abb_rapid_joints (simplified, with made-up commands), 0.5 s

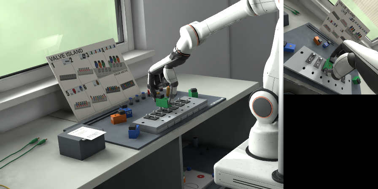R joints 4 -19 134 -3 31 -16, 506 3 92, 2 0 -100, 100 0 2, 30, tips 22 32 176, 22 102 178, 9 64 89, -14 61 79, -31 59 72. Torso joints 403. Base. Camera -564 1422 656, 61 -74 -29, -78 -62 -8
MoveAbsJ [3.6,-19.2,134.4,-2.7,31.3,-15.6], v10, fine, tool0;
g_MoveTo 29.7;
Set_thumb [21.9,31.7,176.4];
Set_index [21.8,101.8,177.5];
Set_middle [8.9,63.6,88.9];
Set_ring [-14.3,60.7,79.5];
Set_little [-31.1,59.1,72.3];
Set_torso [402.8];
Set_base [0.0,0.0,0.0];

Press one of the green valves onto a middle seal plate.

MoveAbsJ [3.8,-18.6,134.1,-2.3,31.8,-17.4], v10, fine, tool0;
g_MoveTo 14.6;
Set_thumb [26.0,70.6,164.4];
Set_index [26.8,63.9,165.5];
Set_middle [8.9,63.6,88.8];
Set_ring [-14.8,60.5,79.9];
Set_little [-30.4,59.0,72.3];
Set_base [0.0,-0.1,0.0];
